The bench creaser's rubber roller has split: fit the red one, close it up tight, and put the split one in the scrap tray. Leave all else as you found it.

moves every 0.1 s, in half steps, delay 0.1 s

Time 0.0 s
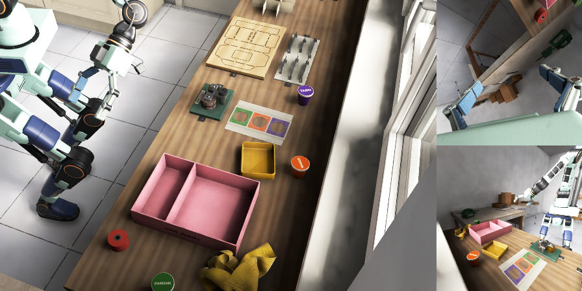C549 R412693445453558434565472429138e393599538

hold
B504497500
B512491500
B523482500
B532476500
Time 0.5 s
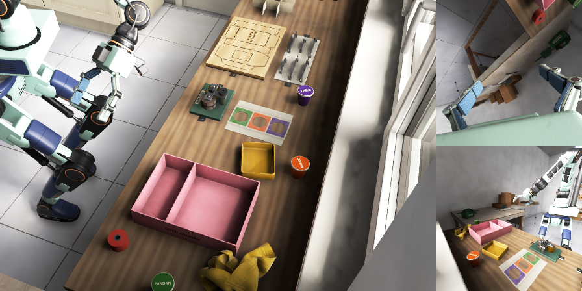C549 R415693443453558433565472430138e394599536

B535474501
B533476501
B525481500
B514489500
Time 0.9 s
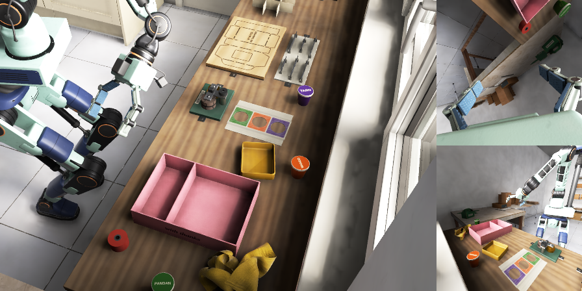C549 R429693431453558434565472430138e408599525

hold
hold
hold
hold
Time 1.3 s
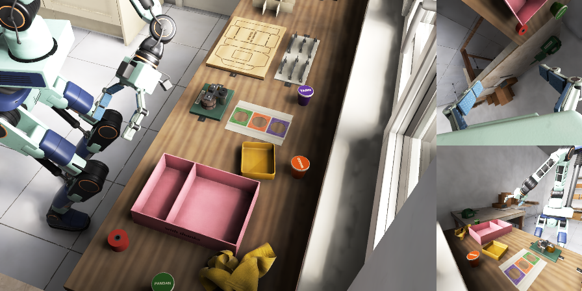C549 R431693429453558434565472429138e411599522

hold
R526492528490524471460
R554484557480548439460
R567478572477562427460
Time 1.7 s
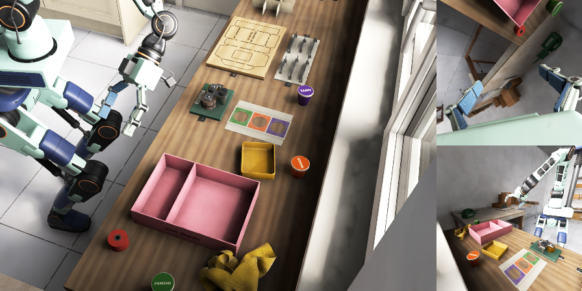C549 R435692433455562436551459424134e411598523

R567480572479568427460
R571480575479574427460
R571478577481578429468
R569478576484580433500
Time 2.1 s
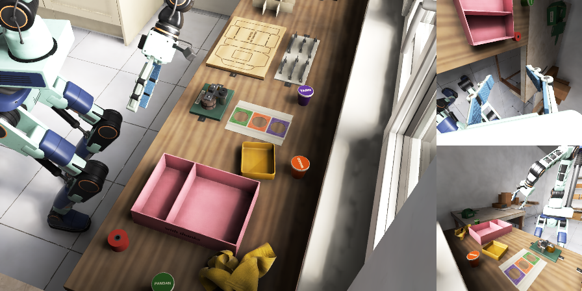C549 R450687449462576447478437426080e409597528

R569478572486582437500
R571480573488586441500
R569480574492588444500
R569480574495590448500
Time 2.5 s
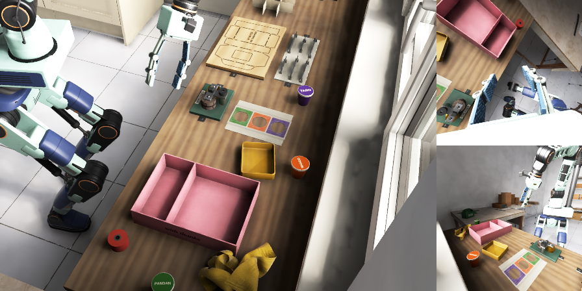C549 R466682466471587460416457468070e410598533

R569478574495594450500
R571478573497596454500
R569478574501598458500
R569480574504598464500
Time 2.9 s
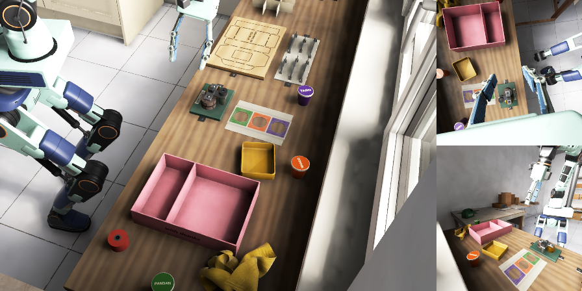C549 R481677482482595474407492536070e414602537

R569480574506598466500
R569478574510600469500
R569476572512600473500
R567480568515598479500
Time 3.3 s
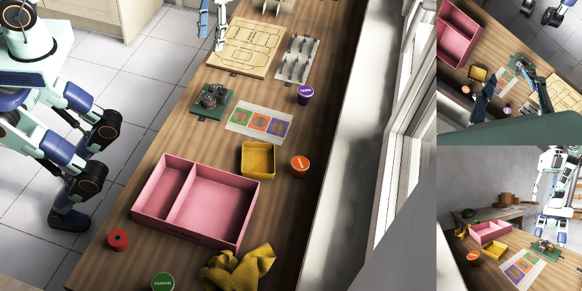C549 R497672498492599490457506590070e420607539

R558484562515586485500
R534490536509552491500
R511496509504518496500
hold
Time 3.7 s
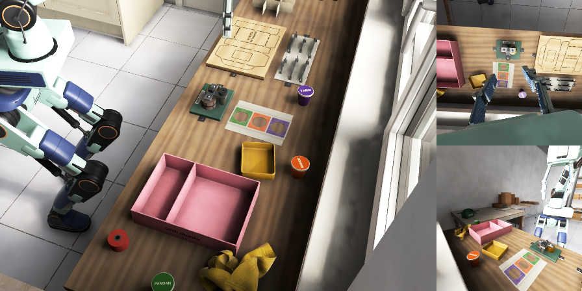C549 R507669509499600500506501600070e425613538

hold
R500502498
R500508498e502508504
R500516498e502518504
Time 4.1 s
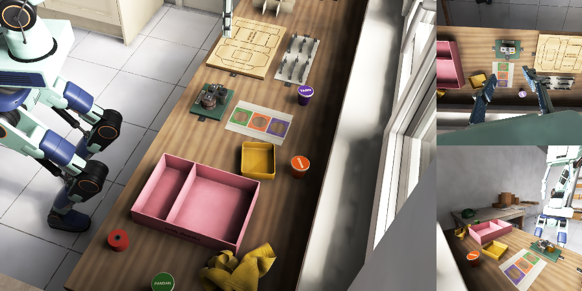C549 R507669509500600500507500600070e424612538

R500528500e500528500
R500536500e500538498
R500544500e500542500
R500552500e500542504
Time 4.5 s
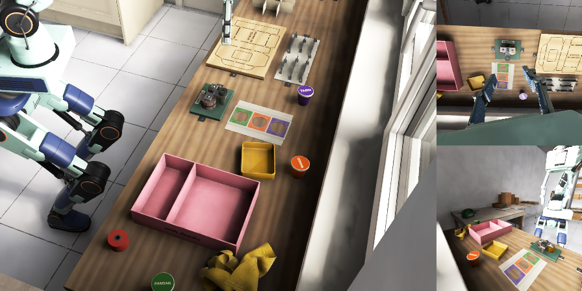C549 R507676509500600500507500600070e425618538

R500548500e500540502
R500542500e500540500
R500538498e500540500
R500540500e500540500
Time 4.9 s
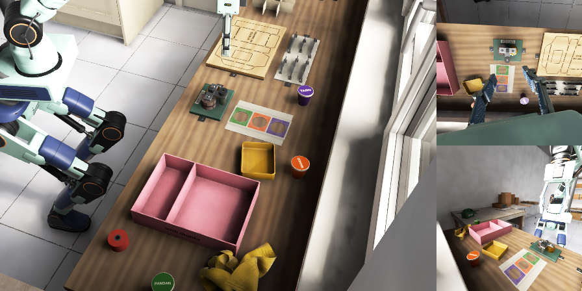C549 R507686509500600500507500600070e424627538

R500540500e500540500
R500540500e500540500
R500538500e500540500
R500540500e500540500
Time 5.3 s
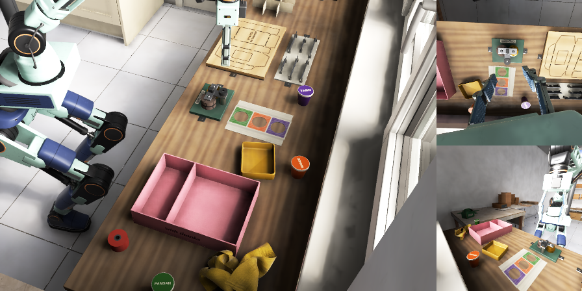C549 R507695509500600500507500600070e424636538

R498540500e500540500
R500540500e500542500
R500538500e500542500
R500540500e500540500
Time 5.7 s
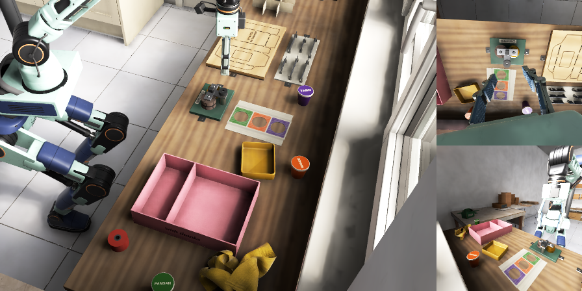C549 R507704509500600500507500600070e424645539

R500542500e500540500
R500540500e500540500
R500540500e500540500
R500536500e500540498
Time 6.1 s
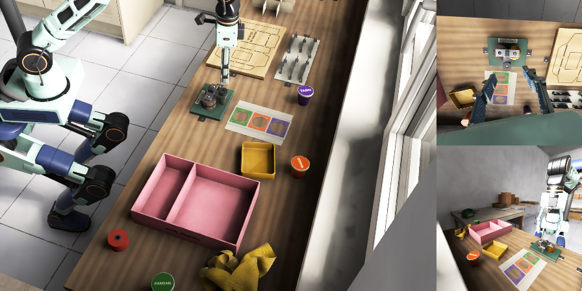C549 R507713509500600500507500600070e424654539

R500528500e502540496
R500516500e502528496
hold
hold
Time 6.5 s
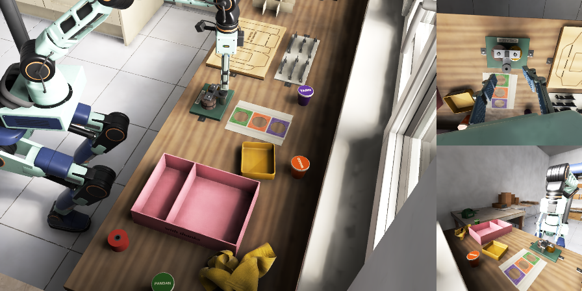C549 R507718509500600500507500600070e425662538

hold
hold
hold
R498518496500508500474
R495534492500518500500
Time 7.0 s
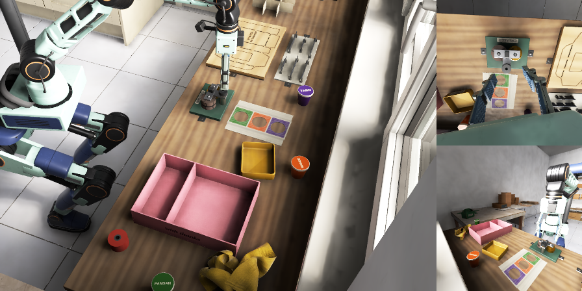C549 R507718509500600500507500600070e425662538

R495538492500520500500
R495534492500520500500
R498530496
R500524498
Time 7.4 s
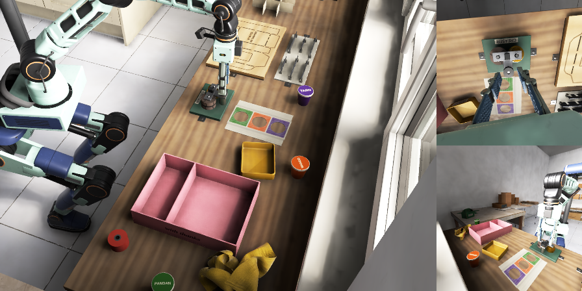C549 R506726507500600500521500598044e424662540

R500520500
R500518500
R500512500
hold
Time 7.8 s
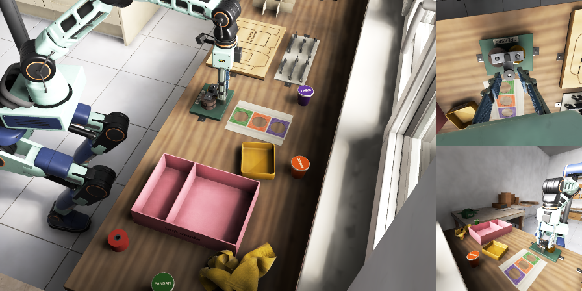C549 R506730507500600500522500598044e424662541

hold
R500500500500500500474
hold
hold
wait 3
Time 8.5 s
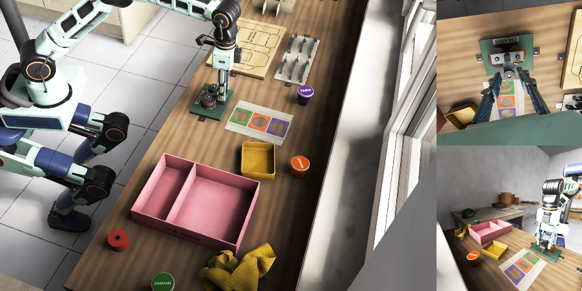C549 R506731507500600500522500598040e424663541

hold
hold
hold
hold
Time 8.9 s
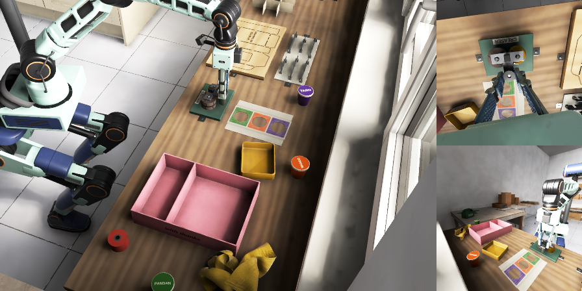C549 R506731507500600500522500598028e424663541

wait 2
R500500500500456500500
R500500500500412500500
R500500500500394498500
R500500500500392498500
